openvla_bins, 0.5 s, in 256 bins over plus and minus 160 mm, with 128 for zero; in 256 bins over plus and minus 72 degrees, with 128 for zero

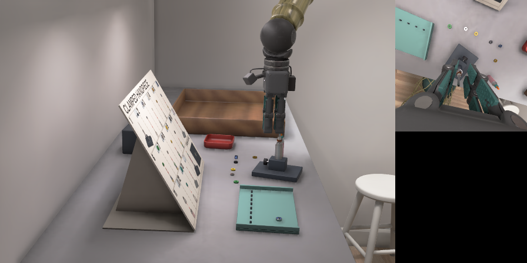R 198 -18 1358, -1 96 29, 3 -29 96, 23. Camera 497, 2 -96 -28

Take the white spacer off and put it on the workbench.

128 142 132 128 128 128 52
